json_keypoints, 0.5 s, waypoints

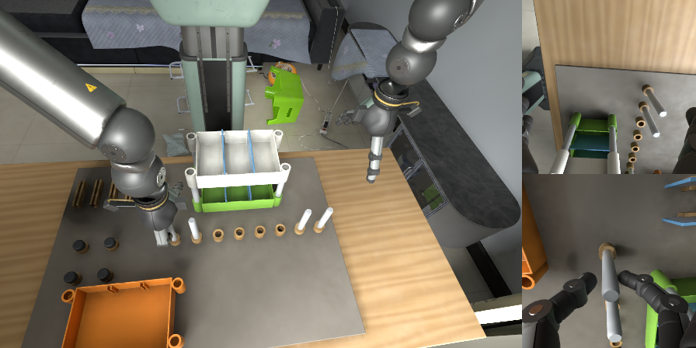R 514 -122 868, -4 -1 -100, -100 0 4, 22, tips 0 -22 145, 23 103 129, 0 18 147, -23 102 130. L 399 339 985, 0 0 -100, 100 0 0, 126, tips 0 89 136, 23 -88 138, 0 -88 138, -23 -88 138. Base. Camera 778 10 1458, -55 14 -82, 12 99 9
{"right": {"points": [519.1, -121.8, 987.8, 535.0, -122.5, 867.0, 493.0, -122.4, 868.8], "thumb": [0.0, -22.0, 144.9], "index": [23.0, 103.0, 128.7], "middle": [0.0, 17.6, 146.8], "ring": [-23.0, 102.3, 129.6]}, "left": {"points": [399.0, 339.0, 1104.5, 472.1, 339.1, 984.5, 326.0, 339.5, 984.5], "thumb": [0.0, 89.4, 136.5], "index": [23.0, -87.8, 138.2], "middle": [0.0, -87.8, 137.8], "ring": [-23.0, -87.7, 138.1]}, "base": [0.0, 0.0, 0.000]}

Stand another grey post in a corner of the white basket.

{"right": {"points": [518.5, -121.9, 983.2, 523.7, -122.6, 862.9, 503.7, -122.5, 863.7], "thumb": [0.0, -14.4, 144.9], "index": [23.0, 102.3, 129.0], "middle": [0.0, 8.5, 146.0], "ring": [-23.0, 102.5, 129.4]}, "left": {"points": [398.8, 338.8, 1104.6, 471.9, 339.1, 984.7, 325.8, 339.5, 984.6], "thumb": [0.0, 89.9, 135.8], "index": [23.0, -87.9, 137.7], "middle": [0.0, -87.7, 137.9], "ring": [-23.0, -88.3, 137.6]}}
